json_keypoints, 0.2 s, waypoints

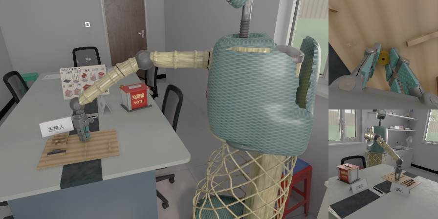R 955 41 29, -1 -1 -100, 13 99 -1, 23. Base. Camera 115 1123 780, 25 -88 -41, -97 -26 -3
{"arm": {"points": [956.5, 41.8, 148.5, 952.0, 19.8, 28.7, 957.8, 62.1, 28.3]}, "base": [0.0, 0.0, 0.000]}

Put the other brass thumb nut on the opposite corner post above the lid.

{"arm": {"points": [956.7, 40.7, 171.1, 953.7, 31.0, 51.1, 956.6, 50.7, 51.1]}}
